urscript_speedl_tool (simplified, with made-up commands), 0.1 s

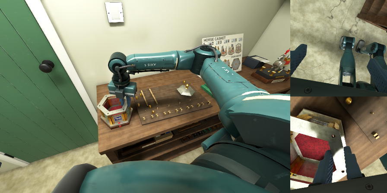R -93 378 348, 0 100 0, 98 0 -19, 20. L -364 251 27, -1 100 0, 87 0 49, 110. Base. Head -29 43. Camera 484, 0 69 73, 100 0 0

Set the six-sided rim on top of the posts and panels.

right: speedl(in_tool([0.009, 0.006, 0.023, 0.00, 0.00, 0.00]), a=5)
right: rq_move(255)
left: speedl(in_tool([0.000, 0.000, 0.000, 0.00, 0.00, 0.00]), a=5)
left: rq_move(0)
set_base([0.000, 0.000, 0.00])
set_head([0.00, 0.00])
